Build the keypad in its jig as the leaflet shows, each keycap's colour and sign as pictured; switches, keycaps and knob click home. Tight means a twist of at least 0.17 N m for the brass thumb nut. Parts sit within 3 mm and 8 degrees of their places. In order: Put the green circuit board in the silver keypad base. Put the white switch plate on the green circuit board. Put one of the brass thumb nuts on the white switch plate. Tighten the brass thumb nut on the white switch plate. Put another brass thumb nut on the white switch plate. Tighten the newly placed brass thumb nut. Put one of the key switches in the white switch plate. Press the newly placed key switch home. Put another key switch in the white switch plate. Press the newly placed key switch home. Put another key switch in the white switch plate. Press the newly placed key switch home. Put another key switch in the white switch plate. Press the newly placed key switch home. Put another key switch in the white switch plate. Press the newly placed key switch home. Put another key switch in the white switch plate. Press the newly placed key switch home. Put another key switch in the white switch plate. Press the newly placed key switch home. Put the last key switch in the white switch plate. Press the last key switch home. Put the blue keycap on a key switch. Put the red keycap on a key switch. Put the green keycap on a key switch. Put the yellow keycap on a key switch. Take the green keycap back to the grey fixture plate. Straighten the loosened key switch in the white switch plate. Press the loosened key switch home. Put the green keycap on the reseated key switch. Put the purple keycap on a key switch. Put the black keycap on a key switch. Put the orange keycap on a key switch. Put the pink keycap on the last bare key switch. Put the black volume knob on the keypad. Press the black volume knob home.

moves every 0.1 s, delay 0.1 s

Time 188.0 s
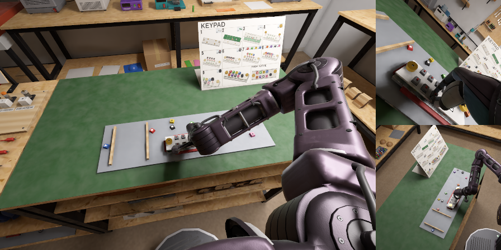C552 R503627332499600505483495598003t513528605i513550606m505537555r492535549l482534544e567555323 E476552

Rt500504499i501496499
Rt500501500i500499500
Rt500498500i500502500
Rt500496500i499505500
Rt500496500
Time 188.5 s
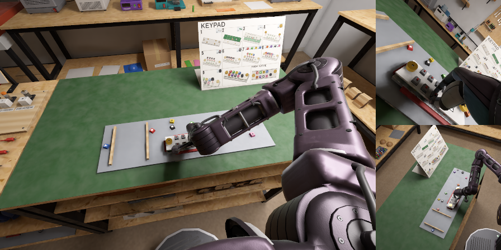C552 R503627332499600505483495598005t512527605i513550606m505537554r492535549l482534544e567555323 E476552

hold
Rt500497500i499504500
hold
Rt501500500
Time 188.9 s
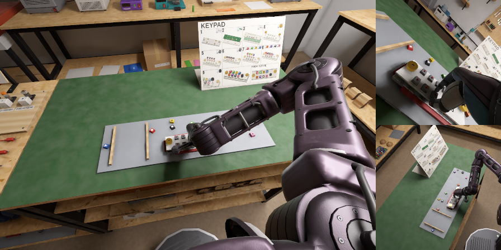C552 R503627332499600505483495598010t512523605i513554605m505537554r492535549l482534544e567555323 E476552

hold
R499496499t500501500i500502500
R499490499
R500487496499500500500m500500502r500500502l500500501
